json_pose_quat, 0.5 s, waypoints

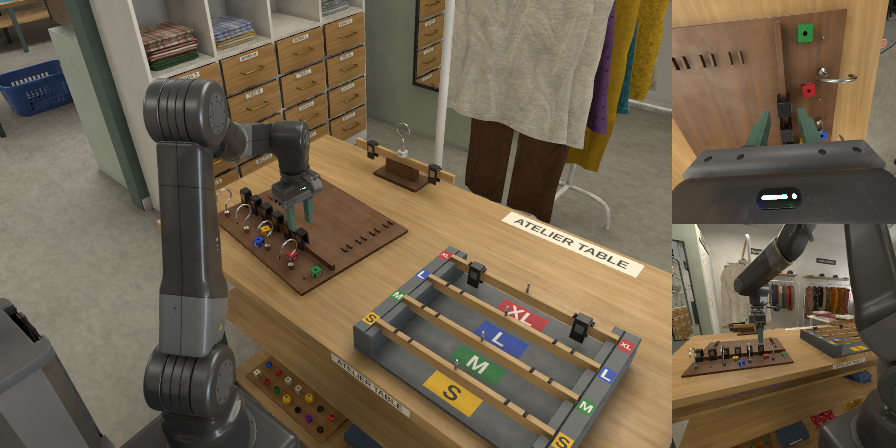R 523 190 90, -1 0 -100, -99 17 1, 38. Base. Camera -177 -564 834, 59 54 -59, 65 -76 -5
{"arm": {"position": [0.523, 0.190, 0.090], "rotation": [0.002, 0.645, -0.765, -0.001], "gripper": 0.038}, "base": [0.000, 0.000, 0.000]}

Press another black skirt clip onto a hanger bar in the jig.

{"arm": {"position": [0.522, 0.190, 0.065]}}
